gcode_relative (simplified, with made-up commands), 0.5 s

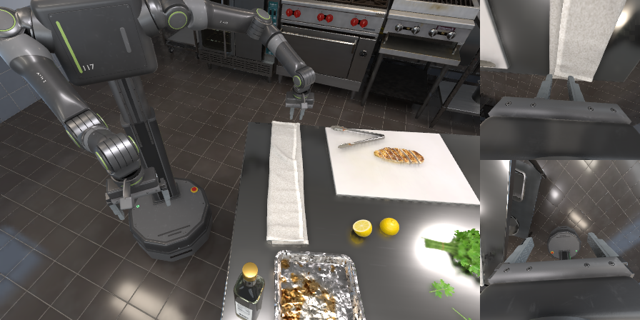R 601 8 227, 0 0 -100, 0 -100 0, 110. L 253 670 88, -13 6 -99, -44 -90 0, 30. Camera 1060 115 834, -64 23 -73, 35 94 -1

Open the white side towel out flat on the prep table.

T1 G91 G1 X-0.5 Y0.1 Z0.3
T2 G91 G1 X-8.8 Y6.6 Z-39.1 A-0.2 B-0.4 C0.0 S30.2
